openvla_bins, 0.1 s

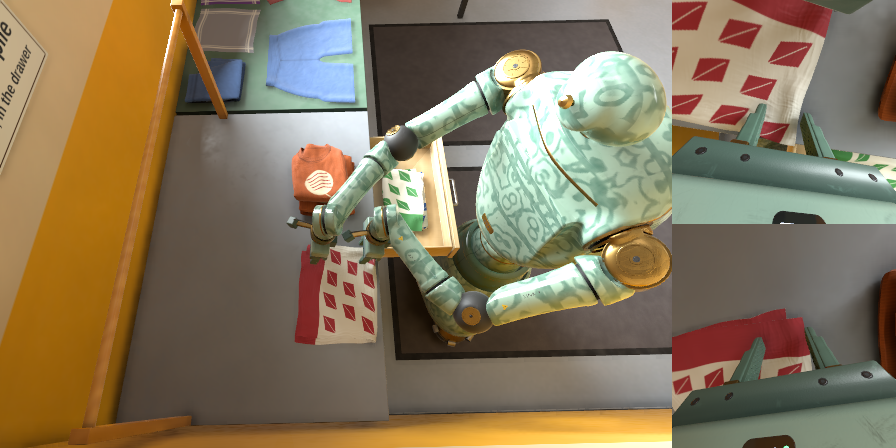R -63 80 1137, -21 43 88, 4 -90 44, 56. L 80 83 1136, -23 43 87, 3 -89 45, 48. Base. Camera 1896, -1 -41 -91

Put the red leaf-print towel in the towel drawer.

127 128 130 128 128 128 130 127 129 129 128 128 128 112 128 128 128
